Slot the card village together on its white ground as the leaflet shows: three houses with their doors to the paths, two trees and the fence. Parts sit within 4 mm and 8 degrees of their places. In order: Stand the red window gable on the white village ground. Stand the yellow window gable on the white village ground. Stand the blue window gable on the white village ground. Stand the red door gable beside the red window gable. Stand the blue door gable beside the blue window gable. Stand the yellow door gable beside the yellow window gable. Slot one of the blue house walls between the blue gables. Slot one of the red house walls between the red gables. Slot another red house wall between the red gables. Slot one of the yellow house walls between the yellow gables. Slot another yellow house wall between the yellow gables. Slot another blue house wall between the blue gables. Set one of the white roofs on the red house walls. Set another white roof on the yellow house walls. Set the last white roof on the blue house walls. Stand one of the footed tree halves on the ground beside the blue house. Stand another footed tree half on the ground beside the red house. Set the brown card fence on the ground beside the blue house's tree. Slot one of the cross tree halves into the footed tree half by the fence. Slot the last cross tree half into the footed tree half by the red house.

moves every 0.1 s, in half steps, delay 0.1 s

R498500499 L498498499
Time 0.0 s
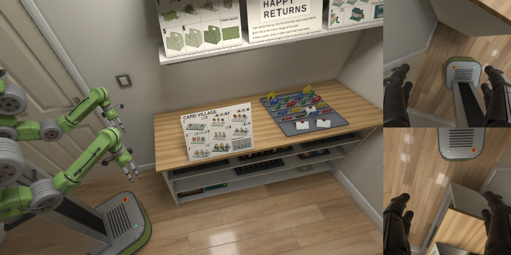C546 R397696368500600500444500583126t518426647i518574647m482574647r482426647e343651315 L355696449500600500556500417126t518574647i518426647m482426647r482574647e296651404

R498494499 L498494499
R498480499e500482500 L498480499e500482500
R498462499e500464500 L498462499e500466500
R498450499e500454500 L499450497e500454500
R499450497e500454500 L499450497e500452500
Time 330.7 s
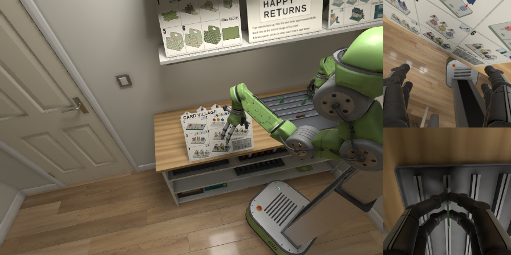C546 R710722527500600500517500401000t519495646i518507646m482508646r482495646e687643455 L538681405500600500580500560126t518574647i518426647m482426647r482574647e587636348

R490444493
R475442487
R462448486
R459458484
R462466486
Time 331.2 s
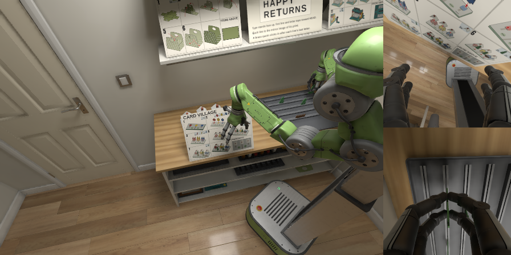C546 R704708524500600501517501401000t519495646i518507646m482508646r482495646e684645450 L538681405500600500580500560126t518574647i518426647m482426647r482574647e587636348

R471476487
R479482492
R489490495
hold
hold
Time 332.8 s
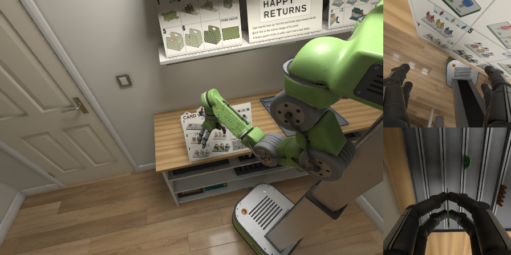C546 R664704516500600500517500401000t519495646i518507646m482508646r482495646e647646441 L504681399500600500580500560126t518574647i518426647m482426647r482574647e553636343

B527552500
B523547500
B519539500
B515529500
B510519500
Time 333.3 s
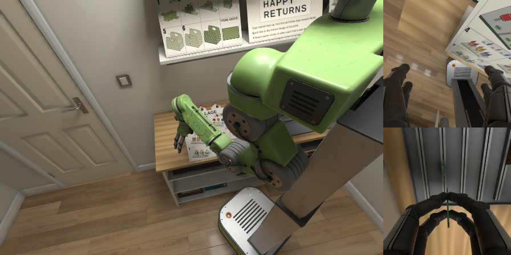C546 R634704511500600500517500401000t519495646i518507646m482508646r482495646e617646436 L474682394500600500580500560126t518574647i518426647m482426647r482574647e524636337

B505509500
hold
hold
hold
hold
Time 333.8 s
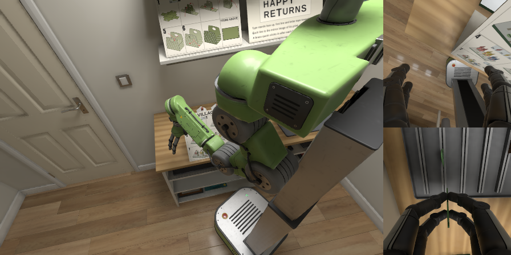C546 R630704510500600500517500401000t519495646i518507646m482508646r482495646e612646435 L469681393500600500580500560126t518574647i518426647m482426647r482574647e518636336

hold
hold
hold
hold
hold
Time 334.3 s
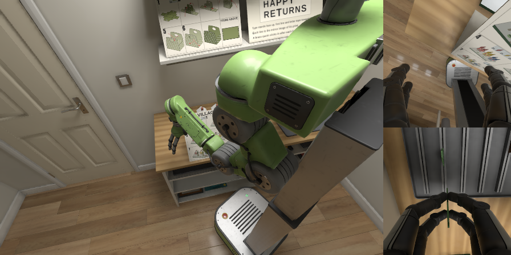C546 R629704510500600500517500401000t519495646i518507646m482508646r482495646e611646435 L469681393500600500580500560126t518574647i518426647m482426647r482574647e518636337

R487496500
R467494503
R446492504
R432490506501500498500
R419486506
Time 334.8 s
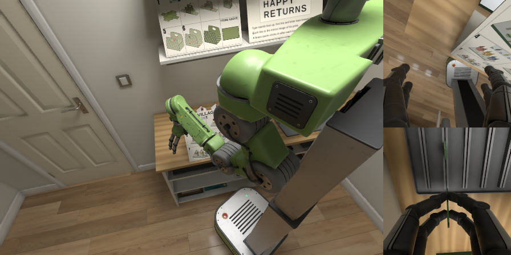C546 R623703511500600500517500401000t519495646i518507646m482508646r482495646e609646436 L469681393500600500580500560126t518574647i518426647m482426647r482574647e518636337

R408486505503498499500
R400486503504498497500
R397486500504498497500
R395484494
R397484491503498499500
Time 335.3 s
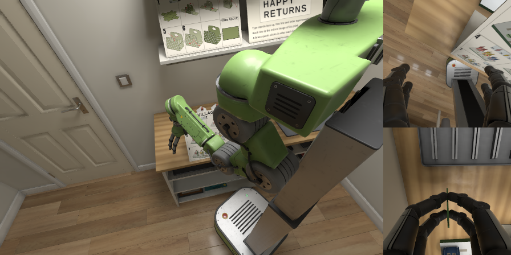C546 R598700513503600502518502402000t519495646i518507646m482508646r482495646e599646435 L469681393500600500580500560126t518574647i518426647m482426647r482574647e518636336

R397484486
R397484482503498499500
R399484478504498497500
R401484475
R401484470503500499500
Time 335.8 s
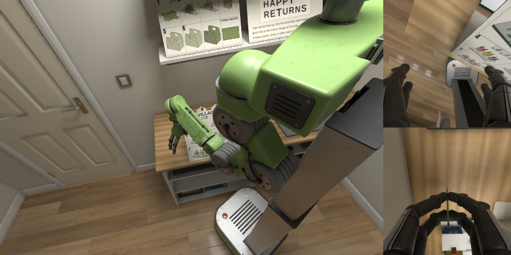C546 R570696510505600505520504402000t519495646i518507646m482508646r482495646e588646434 L469681393500600500580500560126t518574647i518426647m482426647r482574647e518636336

R403484465504498497500
R406484460
R405484457501498498500
R407486453503498499500t500513493r500518491
R410486448503498499500
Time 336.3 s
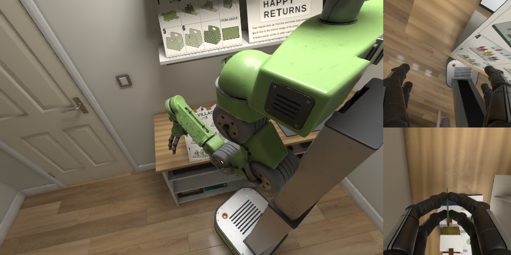C546 R543692501508599507521506402000t519495646i518507646m482508646r482495646e577644431 L469681393500600500580500560126t518574647i518426647m482426647r482574647e518636336

R414486443
R416484440501500498500
R418484436502498496500
R421484435504498497500
R422490432
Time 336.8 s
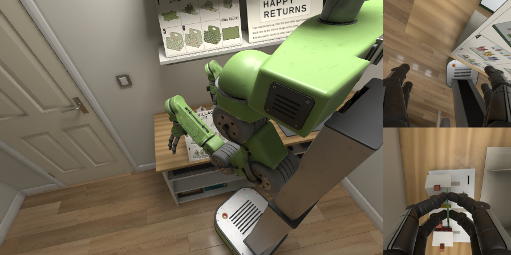C546 R519688486510599510523507403000t519495646i518507646m482508646r482495646e566642426 L469681393500600500580500560126t518574647i518426647m482426647r482574647e518636336

R426496429501498498500
R430510429
R439530434
R461560453
R483582476
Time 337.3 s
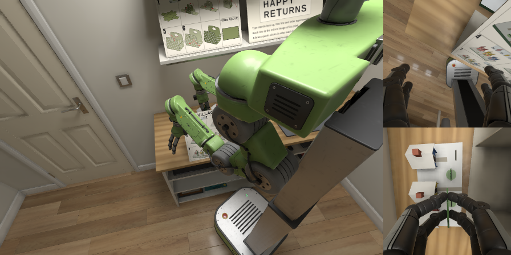C546 R499691467512599511524508403000t519495646i518507646m482508646r482495646e556641419 L469681393500600500580500560126t518574647i518426647m482426647r482574647e518636336

R497586492501500503500
R503576499
R504562500
R504550500
R504536502
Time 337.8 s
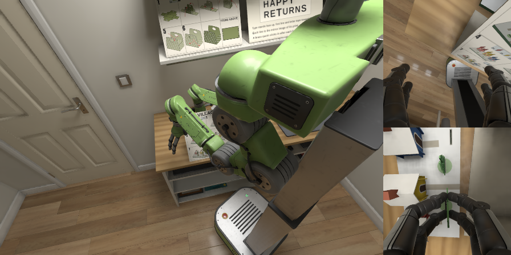C546 R496711464512599511524508403000t519495646i518507646m482508646r482495646e556644418 L469681393500600500580500560126t518574647i518426647m482426647r482574647e518636336

R504524502
R502512501
hold
hold
hold
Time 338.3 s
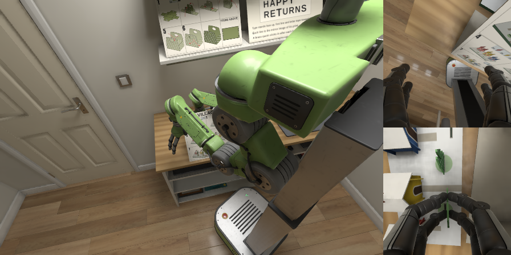C546 R496717464511599512524509403000t519495646i518507646m482508646r482495646e555645418 L469681393500600500580500560126t518574647i518426647m482426647r482574647e518636336

hold
hold
R506498501
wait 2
R503498499
hold
R500498500
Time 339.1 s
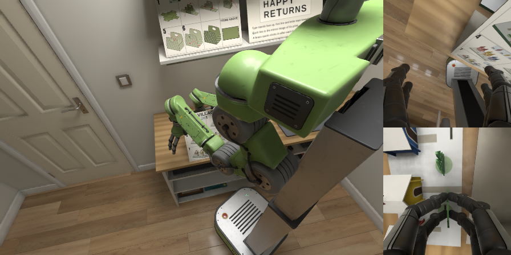C546 R497717465511599512524509403000t519495646i518507646m482508646r482495646e556645418 L469681393500600500580500560126t518574647i518426647m482426647r482574647e518636336

R488502501
R476506504500502500500
R475510505
R477510506500502500500
R486510502i500480489
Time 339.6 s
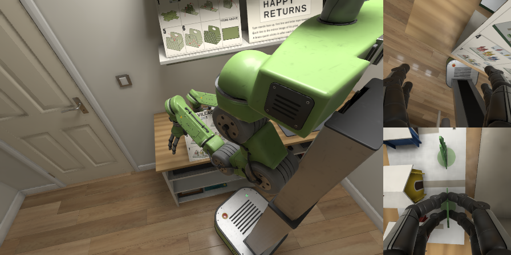C546 R492719466512599511523508403000t519495646i518507646m482508646r482495646e551641420 L469681393500600500580500560126t518574647i518426647m482426647r482574647e518636336

R493508496
R496506494
R497506492
R495506493
R495504493
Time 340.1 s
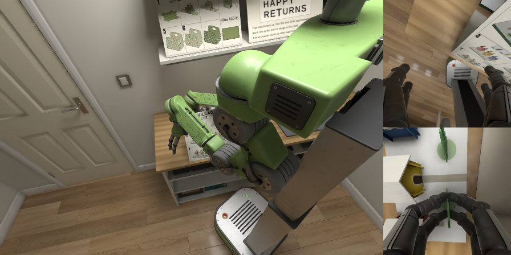C546 R490720465512599512522509403000t519495646i518507646m482508646r482495646e547637422 L469681393500600500580500560126t518574647i518426647m482426647r482574647e518636336

R493506492
R493506492
R493506492
R495506493
R497506496494498504500
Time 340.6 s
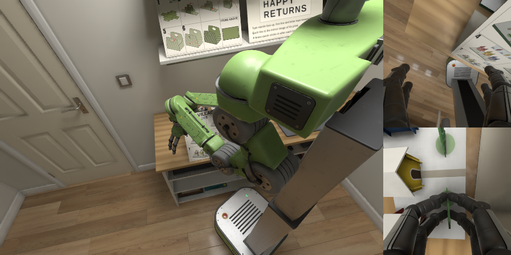C546 R487720464512599512522509403000t519495646i518507646m482508646r482495646e544635422 L469681393500600500580500560126t518574647i518426647m482426647r482574647e518636336

R500508504489498508500
R504504509486500515500
R511502510484500519500
R509500504489500512500
R506498501496500504500
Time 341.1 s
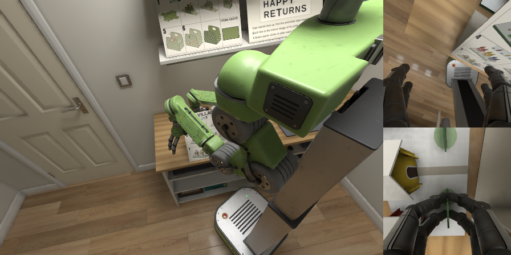C546 R487722465502600501523500403000t519495646i518507646m482508646r482495646e548637424 L469681393500600500580500560126t518574647i518426647m482426647r482574647e518636336

hold
hold
R503502499
R504506500499500502500
R505506498
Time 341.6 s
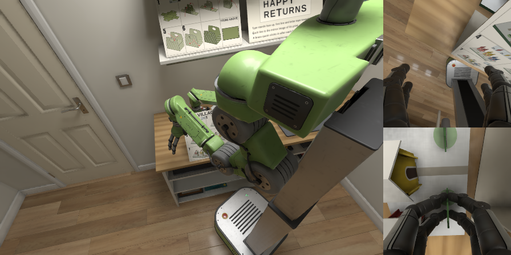C546 R487723465501600500523499403000t519495646i518507646m482508646r482495646e549637425 L469681393500600500580500560126t518574647i518426647m482426647r482574647e518636336

R505504498
R504504497
hold
hold
hold
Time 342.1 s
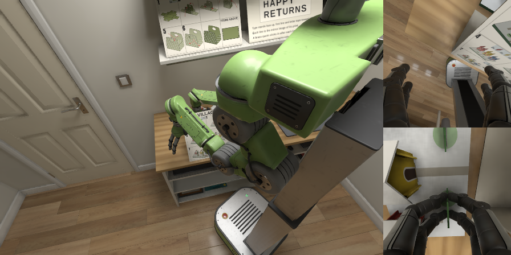C546 R487724465500600499523499403000t519495646i518507646m482508646r482495646e549637425 L469681393500600500580500560126t518574647i518426647m482426647r482574647e518636336

Rt500506497i500490496m500491496r500509496
R504500497t500499500i500499500m500499500r500501500
Ri500501500m500501500r500499500
Rt500499500i500501500m500501500r500499500
Rt500499500i500502500m500502500r500498500
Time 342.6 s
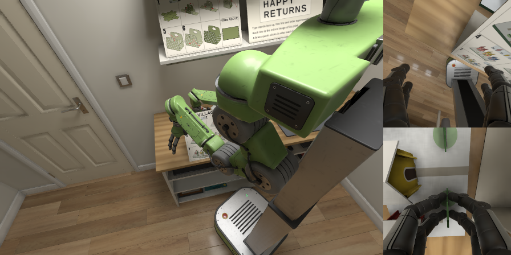C546 R487724465500600499522499403000t519493646i518509646m482509646r482493647e549638425 L469681393500600500580500560126t518574647i518426647m482426647r482574647e518636336

Rt500498500i500503500m500502500r500498500
Rt500493500i500506500m500506500r500492500
Rt500494500i500505500m500505500
Ri500503500m500503500
R503496499
